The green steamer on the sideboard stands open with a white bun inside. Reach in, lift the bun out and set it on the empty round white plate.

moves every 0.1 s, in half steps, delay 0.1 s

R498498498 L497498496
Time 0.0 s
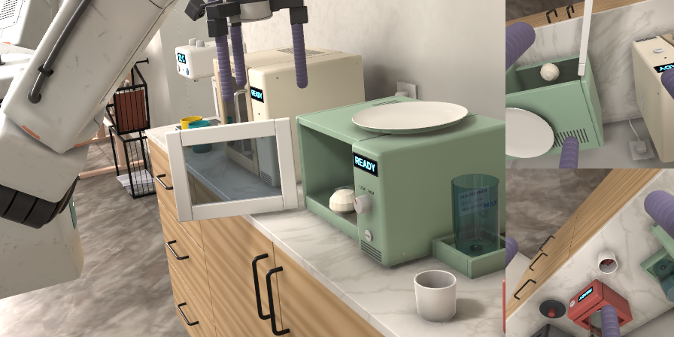C517 R497545498500600500464500593116e488483399 L483523615500600500464500593116e389489615

R500502502502502500500
R501508508504504499500
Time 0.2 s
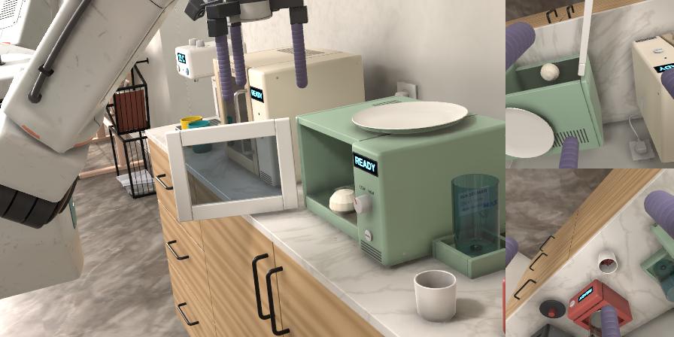C517 R497545498500600500465500594116e488483400 L483523614500600500464500593116e389489615

R504518518510508497500
R508528531515514494497
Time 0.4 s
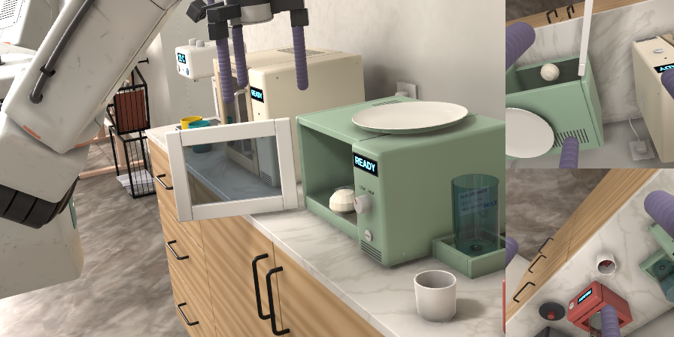C517 R497546499500600502466498594116e489483400 L483523614500600500464500593116e389489615

R512538545521518493500
R515546554525522493496
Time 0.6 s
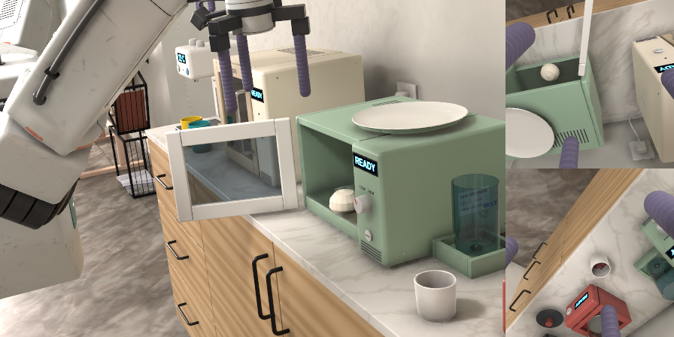C517 R498550504503600508472493596113e490485400 L483523614500600500464500593116e389489615

R518550558527524492500
R518550558527524492500
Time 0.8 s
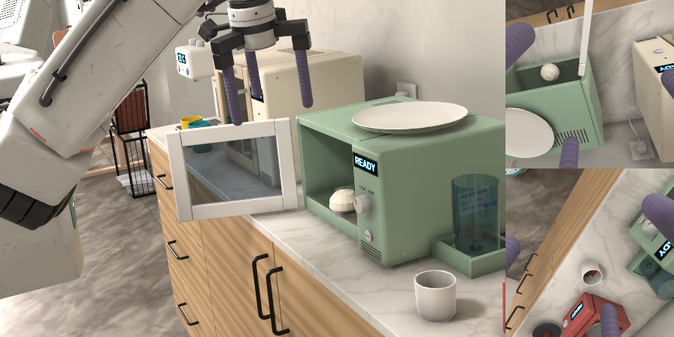C517 R501556510507598517481484597112e493488401 L483523614500600500464500593116e389489615

R518550558529524492500
R518550558529524490500
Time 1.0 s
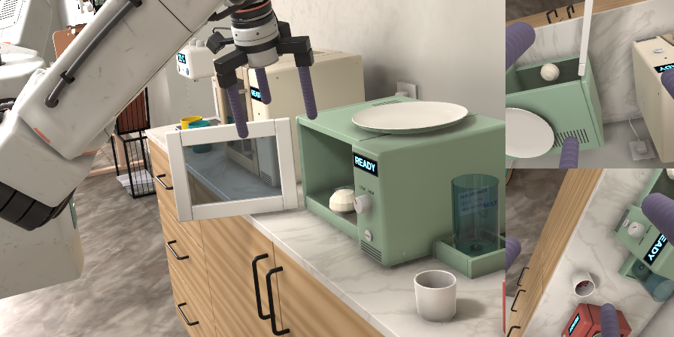C517 R503563519513595528491473596112e497492403 L483523615500600500464500593116e389489615

R518550558529524490500
R518548558529524492496
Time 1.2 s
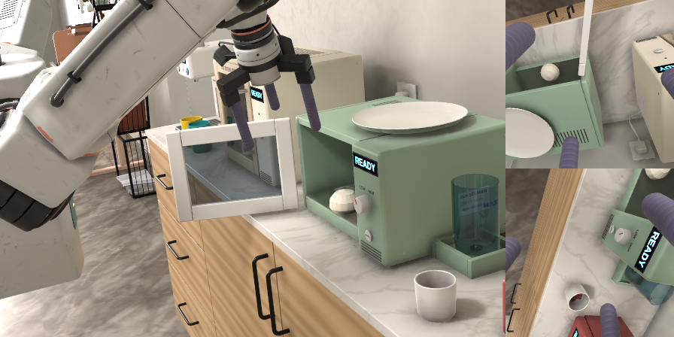C517 R505568524518592534497466594112e499493404 L483523614500600500464500593116e389489615

R518546558527524492500
R518546556527524492500 L500498498
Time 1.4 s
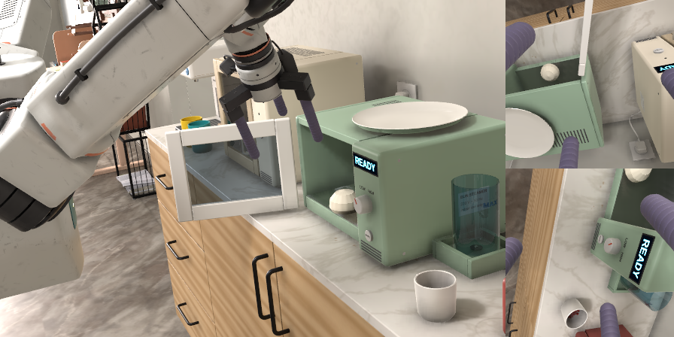C517 R507573531524588542505456590108e501494408 L483523614500600500464500593116e389489615

R517546554527524490500
R519546552527522490500
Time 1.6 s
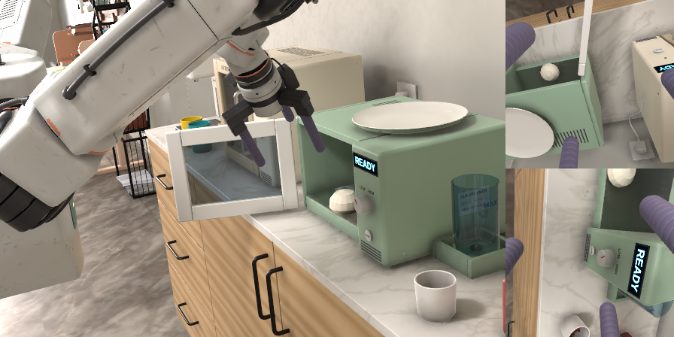C517 R509578537530583547512448584108e503496413 L483523615500600500464500593116e389489615

R517544554527522490500
R517544552527524490500
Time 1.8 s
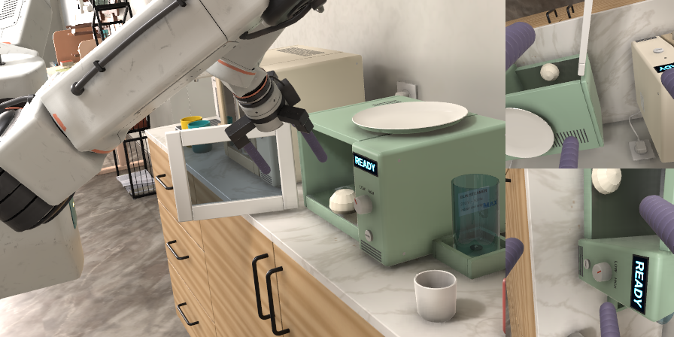C517 R511584544537577552517439578108e506498419 L483523615500600500464500593116e389489615

R519544552527524490496
R519546554529524490500
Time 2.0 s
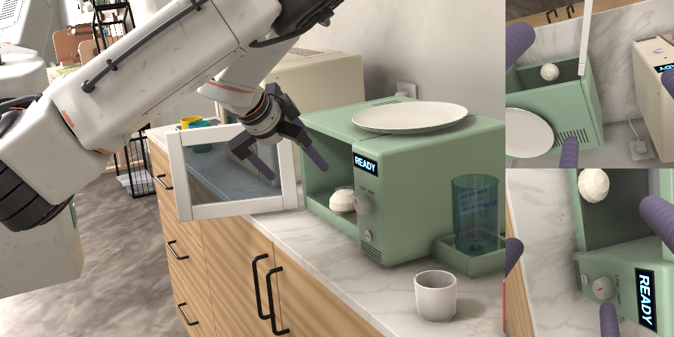C517 R513589550544571555522432570108e509501427 L483523615500600500464500593116e389489615

R521546554529524490495
R519546554529524490500e521572580
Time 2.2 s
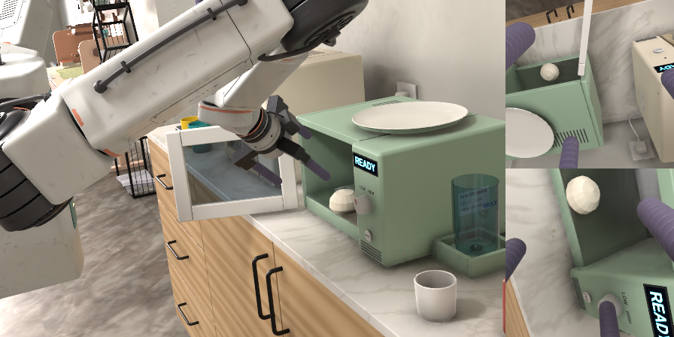C517 R516596558553561558526422557103e513510439 L483523615500600500464500593116e389489615

R519546554529524490500
R519546552527526490500
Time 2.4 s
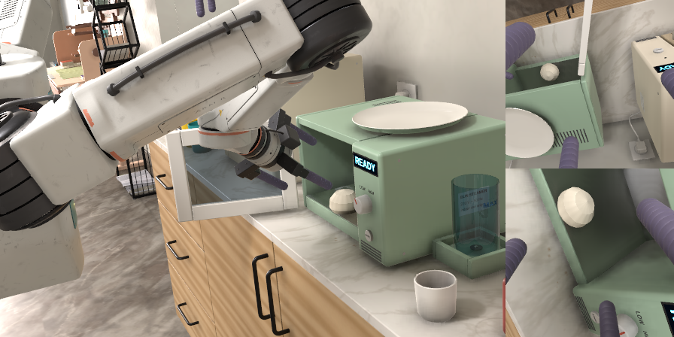C517 R518600563558555559528418549103e514514443 L483523615500600500464500593116e389489615

R518542548527524490500
R516536542525520493500
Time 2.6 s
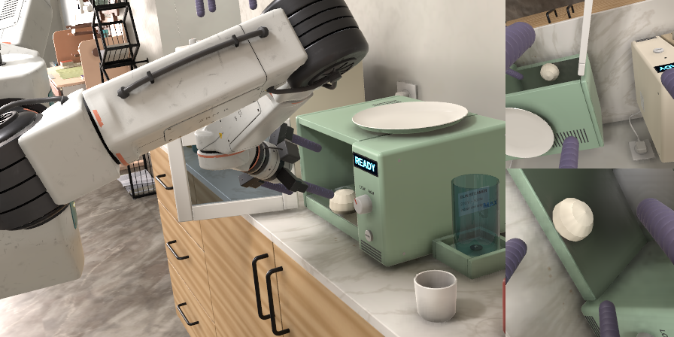C517 R521606570567546558530411535103e513525458 L483523615500600500464500593116e389489615

R512530533519516493497
R509518521513512494500
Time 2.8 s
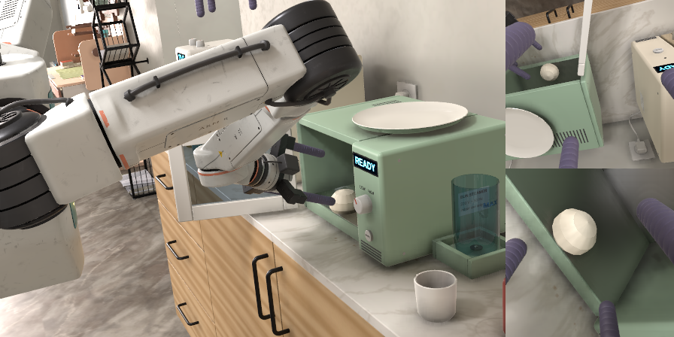C517 R522610574572540557530408526103e512530464 L483523615500600500464500593116e389489615

R503508510508508497500
R500502502
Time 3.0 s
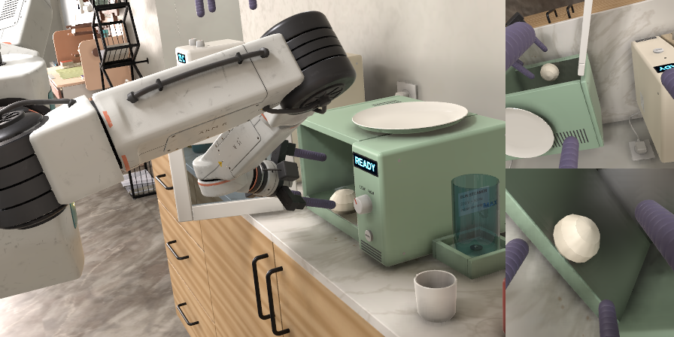C517 R523611576574538556530407523100e512531466 L483523615500600500464500593116e389489615

hold
hold
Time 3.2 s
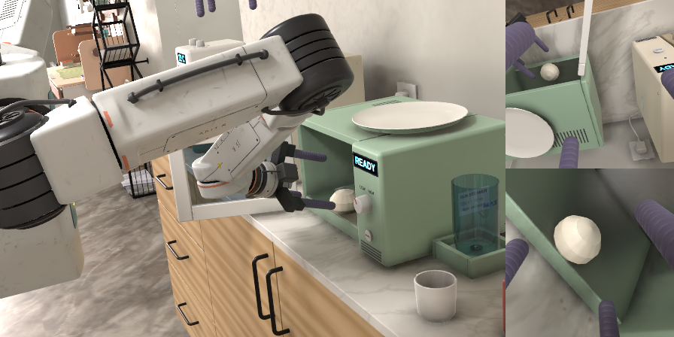C517 R523612576574537556530407522100e511532467 L483523615500600500464500593116e389489615

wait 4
R499496494
hold
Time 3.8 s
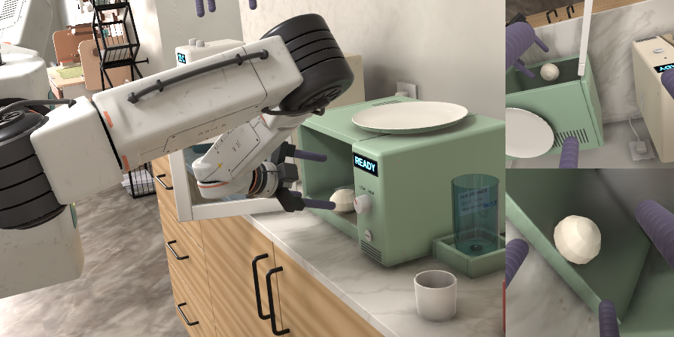C517 R523612576574537556530407522100e511532467 L483523615500600500464500593116e389489615

hold
hold
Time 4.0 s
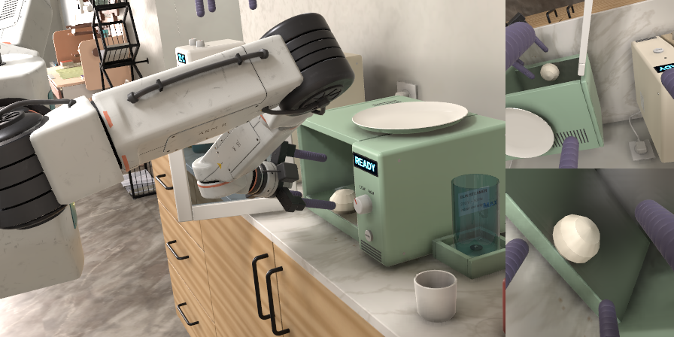C517 R523611576574537556530407522100e511532467 L483523615500600500464500593116e389489615

R506502503
R515508510
